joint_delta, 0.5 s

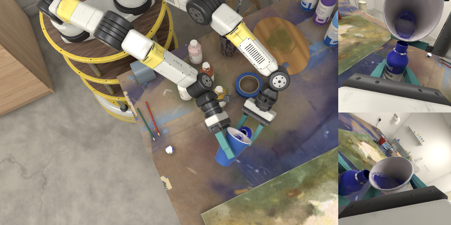R joints -29 66 6 71 -131 45 -107, 877 204 209, 97 3 -26, 24 -46 85, 78. L joints 23 67 -6 49 53 67 68, 824 273 112, 38 -68 -63, -88 -48 -1, 53. Camera 1140 37 1517, -36 2 -93, 40 91 -14

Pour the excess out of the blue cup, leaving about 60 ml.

R486503483498498518477499 L500500500500500500500496
